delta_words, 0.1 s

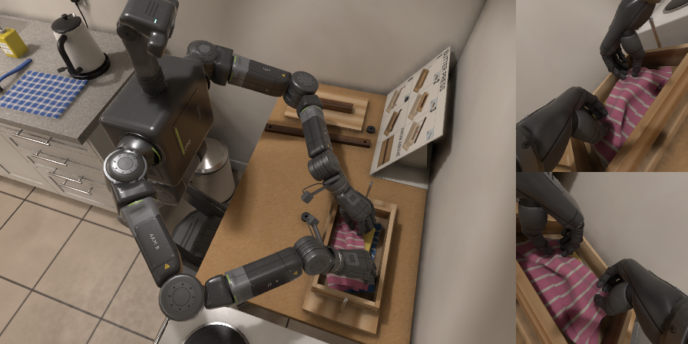R 208 974 354, 18 98 1, 98 -18 9, 13, tips 15 34 124, 21 62 125, 4 62 125, -13 61 122, -28 63 109. L 228 980 479, 18 97 -18, -68 26 69, 14, tips 15 -33 123, 21 -62 125, 4 -62 125, -13 -62 121, -27 -64 109. Base. Camera 1045, -5 81 58, 100 6 0

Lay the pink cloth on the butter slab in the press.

R left 5 up 1 away 5 ccw 3 tipright 1 open 10t500490501i500504500m500504500r500506500l500506500 L right 1 near 3 cw 3 open 7t500506501i500496500m500496500r500495500l500496500
